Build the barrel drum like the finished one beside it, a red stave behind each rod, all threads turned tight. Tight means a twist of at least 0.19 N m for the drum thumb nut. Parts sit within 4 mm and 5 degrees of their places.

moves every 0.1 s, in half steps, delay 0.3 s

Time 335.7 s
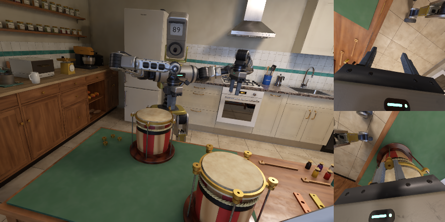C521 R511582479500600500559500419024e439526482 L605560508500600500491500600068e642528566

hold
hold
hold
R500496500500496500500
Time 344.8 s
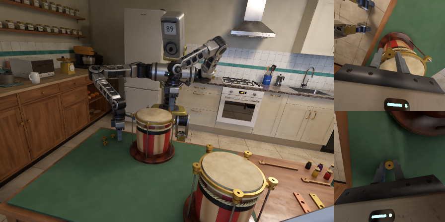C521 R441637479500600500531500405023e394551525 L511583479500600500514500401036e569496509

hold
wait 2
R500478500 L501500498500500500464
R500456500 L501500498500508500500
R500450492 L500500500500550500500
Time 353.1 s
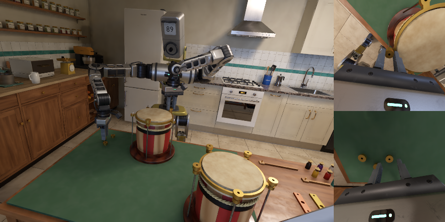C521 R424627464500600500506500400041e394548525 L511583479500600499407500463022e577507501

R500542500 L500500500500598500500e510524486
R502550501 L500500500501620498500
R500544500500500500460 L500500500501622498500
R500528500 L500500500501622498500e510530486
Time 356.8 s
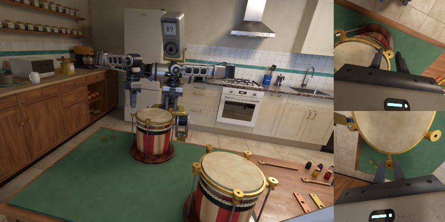C521 R463575458500600500541500409023e411529507 L511583479500600500600500492034e582529492

R499526502 L500500500500384500500
R499520502 L500500500500382500500
R500514500 L500500500500380500500e498480506
R500512500 L500500500500388500500
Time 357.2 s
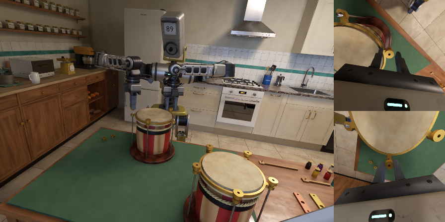C521 R463579458500600500541500409023e411530507 L511584479500600500589500545034e582526493

L500500500500430500500
L500500500500474500500
hold
hold
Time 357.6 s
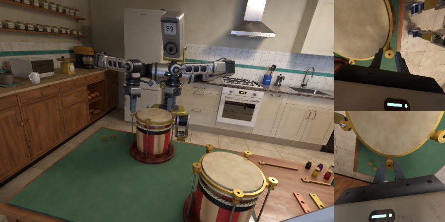C521 R463582458500600500541500409023e410531507 L511584479500600500536500593034e582523494

R500506500 L500500500500452500500e498486506
R500512500 L500500500500404500500
R500508500 L500500500500384500500
R499500502500500500513 L499500502500382500500e495474509
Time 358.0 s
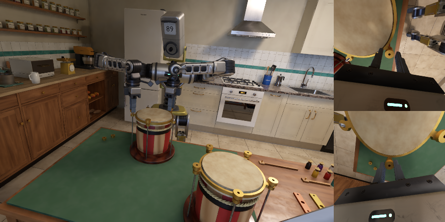C521 R463582458500600500541500409023e410531507 L511584479500600500522500598034e582522494

L500500500500382500500
R499498502500496500514 L500498500500382500500e495472511
R500490500500478500500 L500500500499380502500
R500478500500458500500 L500500500500380500500e492472514
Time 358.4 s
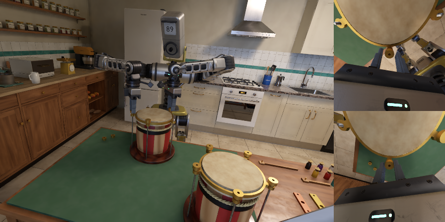C521 R463583458500600500541500409036e410531507 L511584479500600500441500580034e581517496

R495466503500452500500 L500500500500382500500
R485460508499456502500 L500498500500382500500e488468515
R468460518501480504500 L500500500500382500500
R453464527500504506503 L500500500500382500500e485468519
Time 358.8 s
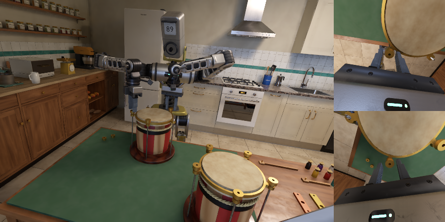C521 R462579458500600500562500421038e410531508 L511584479500600500400500506034e579511499

R451478528500514506500 L499500502499382502500
R454494525501512504500 L498498501499380502500
R447514527501514504500e466506541 L500500500500380500500e477468523
R431530533499518504500 L501500498500390500466
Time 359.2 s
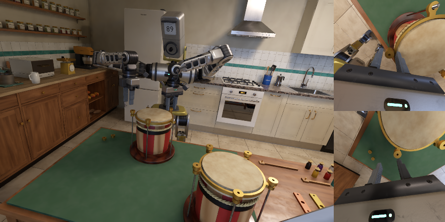C521 R454572463497600500565502424041e405529513 L511584479500600500431500428034e576505502

R423554541499520502500 L500498500500430500500
R422576543499522502500 L499500502500482500500
R433594542500522500500 L500500500500544500500
R445602541498520499500 L500500500500592500500e517522482
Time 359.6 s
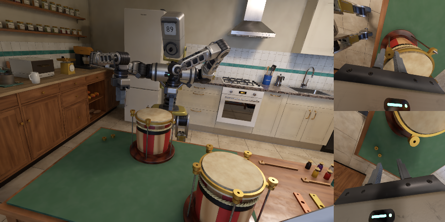C521 R440578469494600500556503417041e396533523 L511584479500600500497500400023e572499506

R460608539499518498500 L500500500500616500500
R475608539499518496500 L500500500500620500500
R491596533499516496500 L500500500500618500500e517530482
R501578527499512496500 L500500500500618500500
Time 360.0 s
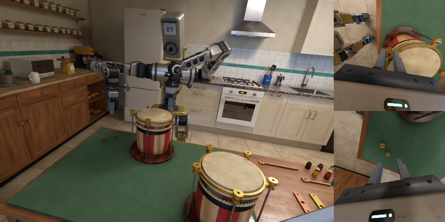C521 R428599478495600500543502410041e388542536 L511584479500600500446500416023e575503503

R509560521499510496500 L500500500500618500500
R512548516499508496500 L500500500500620500500e510528484
R512548509 L500500500500620500500
R507552506501502498500 L500500500500618500500
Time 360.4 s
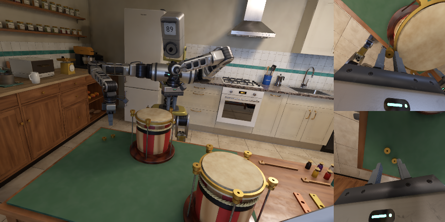C521 R427617484498600500533501406041e387547541 L511584479500600500401500486022e579510499

R503536503 L500500500500618500500e507524489
L500500500500610500500
R500500500 L500500500500570500500
L500500500500528500500
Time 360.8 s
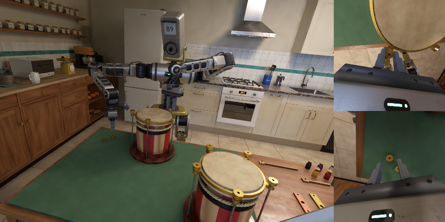C521 R429627486500600500531500405041e387549540 L511584479500600500426500567022e581516496

hold
R500500500
R500504500 L500500500500506500500
R500522500 L500500500500548500500
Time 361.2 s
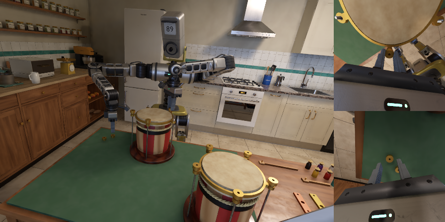C521 R429627486500600500531500405041e387549540 L511584479500600500451500587022e581518495

R500540500e504502485 L500500500500592500500e502516494
R500548500 L500500500498614499500
R501544498498500499460 L500500500498618499500
R500528500 L500500500500618500500e502518494
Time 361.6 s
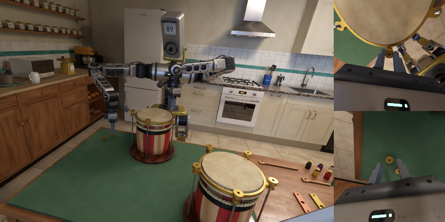C521 R429630486500600500531500405041e387549539 L511584479500600500472500596022e581519495

R502510501500500500500 L500500500500610500500
L500500500500570500500
L500500500500528500500
hold
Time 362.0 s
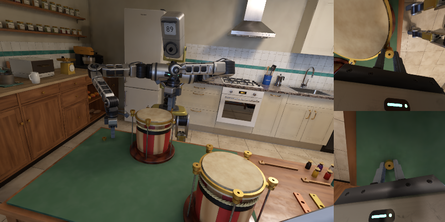C521 R429637485500600500531500405023e388550536 L511584479500600500562500579022e582524493

hold
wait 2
L500500500500548500500
L500500500500596500500e501512496
L500500500500616500500
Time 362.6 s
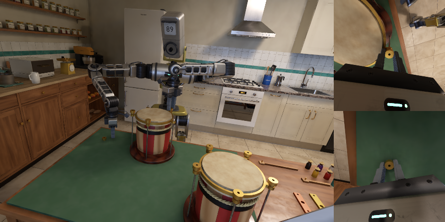C521 R429637485500600500531500405023e388550536 L511584479500600500571500570022e582525493

L500500500500618500500
L500500500500618500500e501516496
L500500500500618500500
L500500500500620500500e501510498
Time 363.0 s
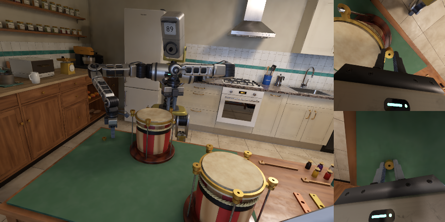C521 R429637485500600500531500405023e388550536 L511584479500600500599500512022e583529492

L500500500500612500513
L500500500500570500500
L500500500500526500500
hold
